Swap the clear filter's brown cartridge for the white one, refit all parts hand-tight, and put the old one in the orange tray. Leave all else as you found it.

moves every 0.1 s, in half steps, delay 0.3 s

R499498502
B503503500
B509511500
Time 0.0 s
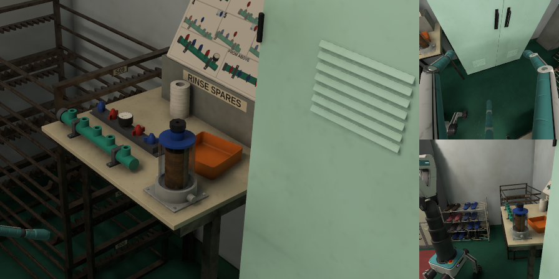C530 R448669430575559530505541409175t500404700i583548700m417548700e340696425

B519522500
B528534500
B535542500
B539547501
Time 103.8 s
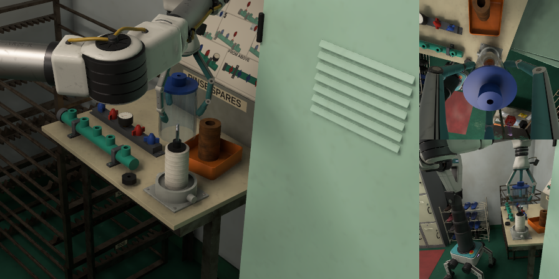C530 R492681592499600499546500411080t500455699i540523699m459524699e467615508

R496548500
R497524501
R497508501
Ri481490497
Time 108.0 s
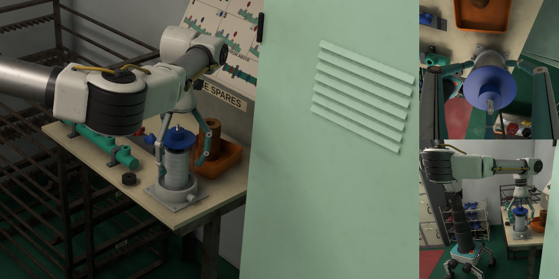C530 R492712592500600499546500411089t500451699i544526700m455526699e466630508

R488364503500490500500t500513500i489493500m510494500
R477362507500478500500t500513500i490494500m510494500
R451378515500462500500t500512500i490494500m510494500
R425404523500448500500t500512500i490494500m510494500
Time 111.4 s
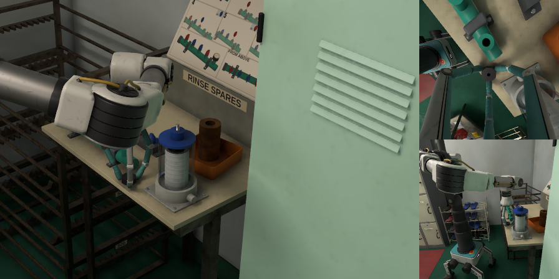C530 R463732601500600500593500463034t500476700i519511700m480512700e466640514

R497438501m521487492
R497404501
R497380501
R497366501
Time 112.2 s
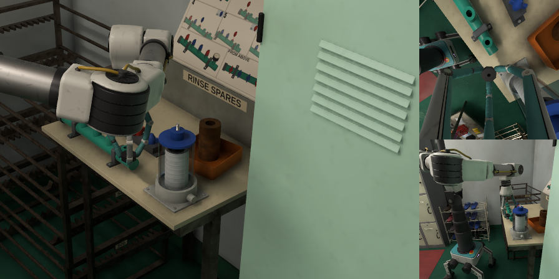C530 R463713601500600500593500463030t500478699i518510699m481511699e467632513

R511382496498444499500t500514496i479490493
R519392493498436499500
R530398492498432499500
R541406488500432500500
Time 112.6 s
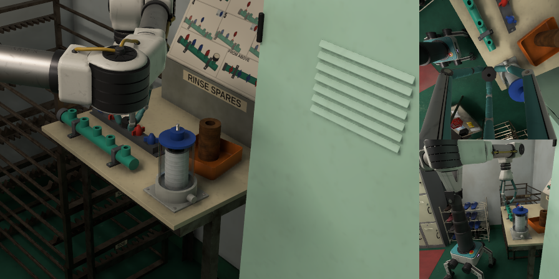C530 R464690601500600501597500476030t500478699i518510699m481511699e468620512

R553414485500432500500
R567430480500432500500
R579446477498432499500
R588472473498434499500m522488492
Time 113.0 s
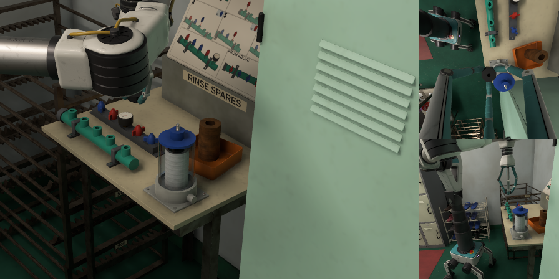C530 R470670599500600500598500520030t500478699i517511699m480511699e467611511

R588496473498440499500
R570524478500456500500
R547544484501472498500
R520566494
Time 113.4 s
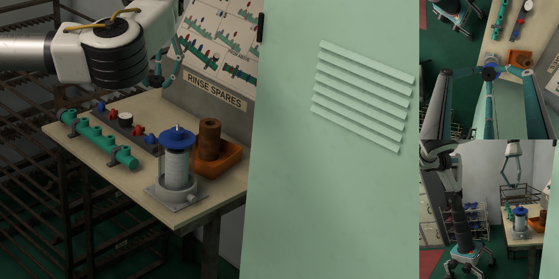C530 R481662595500600500585500552030t500478699i517511699m480511699e467609510

R507580499
R497578501
R499562502
R497538501
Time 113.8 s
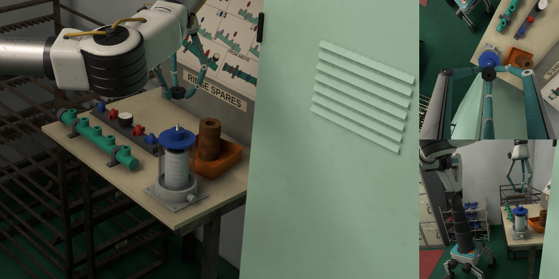C530 R492669592500600501573500569030t500478699i517511699m481511699e467612508

hold
R496506500
hold
Ri479491492m523488491
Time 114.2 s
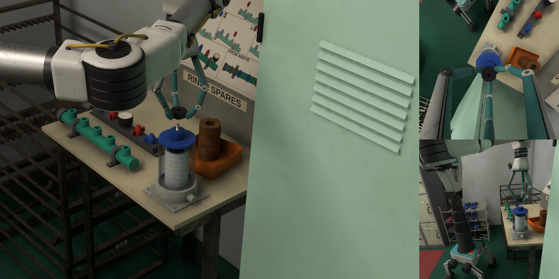C530 R492680592500600500573500569030t500478699i517511699m481511699e467618507

hold
hold
R496498503m522488492
hold
R495502502
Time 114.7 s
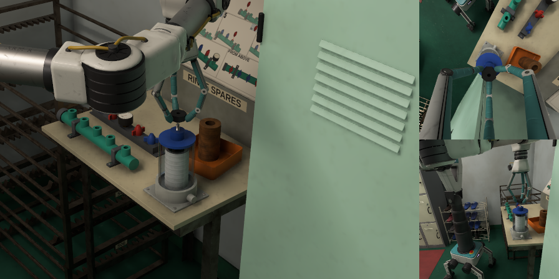C530 R492682592500600501573499569030t500478699i517511699m481512699e467618507

R495508502
R496512500
R497512501
R497512501
R497512501
R497510501
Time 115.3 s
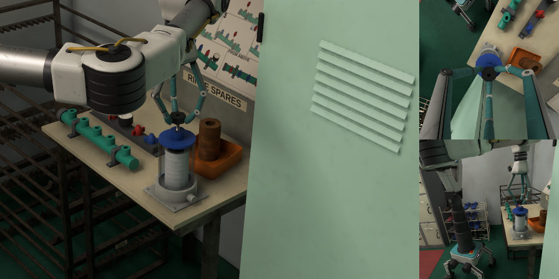C530 R492683592500600500573499569030t500478699i517511699m481511699e467619507

R497508501
hold
hold
hold
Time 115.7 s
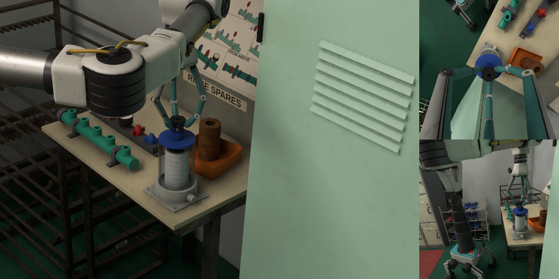C530 R492686592500600500573500569030t500478699i517511699m481511699e467620506

hold
hold
R496496503500544500500e501494503
R496496503500588500500
R496496503500624500500t499513496
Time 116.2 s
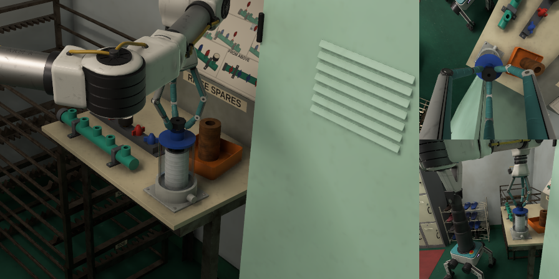C530 R492686592500600500573499569030t500478699i517511699m481512699e467620506

R496498503500634500500
R496498503500636500500
R497496501500636500500
R497496501502634501500
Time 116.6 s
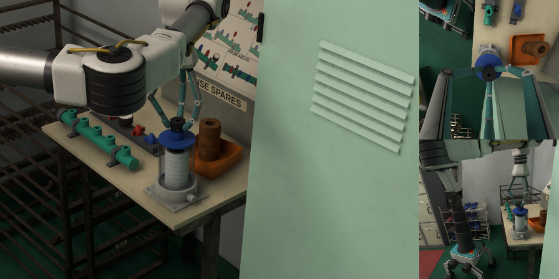C530 R492686592501600500597499526030t500479699i518511699m481512699e467619507

R497496501502634501500
R497496501502636501500e500498496
R497496501500636500500
R497496501500636500500t499512497i477491492m522487491
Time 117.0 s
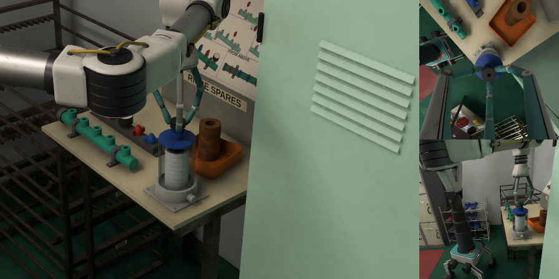C530 R492686592500600500580500440030t500479698i518511699m481512699e467621507

R497496501500636500500
R497496501500636500500
R497498501500636500500
R497498501500634500500
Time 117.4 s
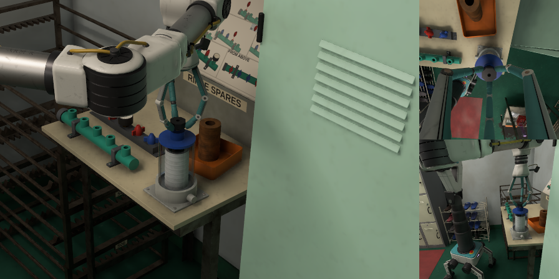C530 R492686592500600500523500403030t500479699i518511699m481512699e467620507

R496496500500634500500
R496496500500636500500
R496496500500636500500
R496496500501636498500e498498495
